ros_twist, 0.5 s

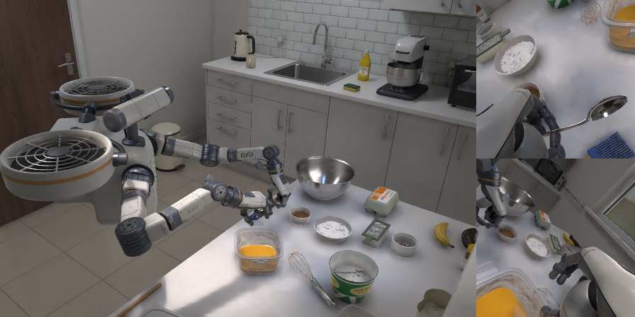R 447 -263 197, 29 11 -95, 89 32 31, 39, tips 15 20 124, 24 74 125, 6 74 125, -10 40 66, -21 39 60. L 565 29 47, -27 4 -96, -68 70 22, 0, tips 17 -38 105, 20 -50 106, 6 -43 68, -9 -40 61, -21 -40 55. Camera 235 -1384 975, 11 89 -44, 99 -12 1

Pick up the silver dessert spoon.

right_twist: {linear: {x: 0.000, y: 0.000, z: 0.000}, angular: {x: 0.00, y: 0.00, z: 0.00}}
right_gripper: {position: 0.039}
right_thumb: {thumb_x: 0.000, thumb_y: 0.000, thumb_z: 0.000}
right_index: {index_x: 0.000, index_y: 0.000, index_z: 0.000}
right_middle: {middle_x: 0.000, middle_y: 0.000, middle_z: 0.000}
right_ring: {ring_x: 0.000, ring_y: 0.000, ring_z: 0.000}
right_little: {little_x: 0.000, little_y: 0.000, little_z: 0.000}
left_twist: {linear: {x: 0.004, y: 0.004, z: 0.019}, angular: {x: 0.00, y: 0.00, z: 0.00}}
left_gripper: {position: 0.000}
left_thumb: {thumb_x: -0.001, thumb_y: -0.006, thumb_z: -0.001}
left_index: {index_x: 0.000, index_y: 0.004, index_z: -0.002}
left_middle: {middle_x: 0.000, middle_y: -0.002, middle_z: -0.008}
left_ring: {ring_x: 0.000, ring_y: -0.002, ring_z: -0.007}
left_little: {little_x: -0.002, little_y: -0.002, little_z: -0.008}
